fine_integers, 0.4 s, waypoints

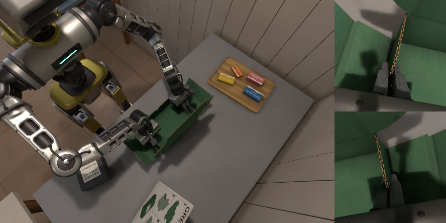R 448 4 35, 33 -4 -94, -11 -99 0, 2. L 472 249 28, 56 -7 -82, -13 -99 0, 9. Base. Camera 626 -119 926, -23 30 -92, 79 61 0
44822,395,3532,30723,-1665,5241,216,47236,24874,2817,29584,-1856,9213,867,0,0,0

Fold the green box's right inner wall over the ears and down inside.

44576,674,2747,30908,-1390,4573,2215,47247,24871,2531,29584,-1780,9263,0,-5,1,0
